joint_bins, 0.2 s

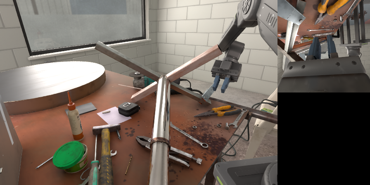R joints 19 65 54 21 101 22, 456 -134 885, -46 53 -71, -71 -70 -5, 20. Camera -97 231 1133, 91 -8 -40, -11 -99 -4

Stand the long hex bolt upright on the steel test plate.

134 123 162 127 115 118 54
